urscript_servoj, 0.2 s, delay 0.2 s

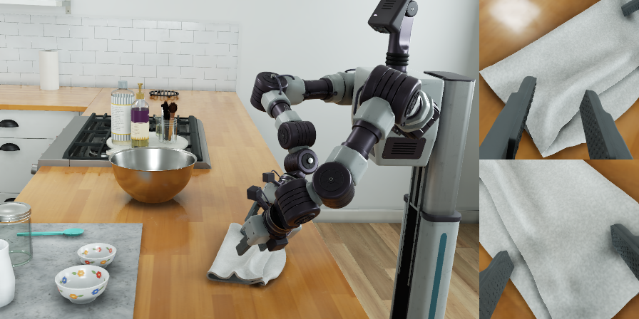R joints 92 -17 -110 95 -46 -40 -35, 454 275 931, 48 52 -71, 74 -67 1, 104. L joints -53 126 -14 78 37 49 -92, 511 447 975, 29 -63 -72, -91 -40 -1, 45. Torso joints 741. Camera 681 1612 1510, -11 -96 -27, -99 10 5
servoj([1.6091, -0.2986, -1.9272, 1.6589, -0.7955, -0.6907, -0.6043]) # right
rq_move(1) # right
servoj([-0.9301, 2.2024, -0.2516, 1.3531, 0.6444, 0.8603, -1.6038]) # left
rq_move(145) # left
set_torso([0.741])

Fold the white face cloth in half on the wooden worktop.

servoj([1.6075, -0.2978, -1.9285, 1.6557, -0.7926, -0.6867, -0.6073]) # right
servoj([-0.9561, 2.1972, -0.2368, 1.3456, 0.6453, 0.8537, -1.6073]) # left
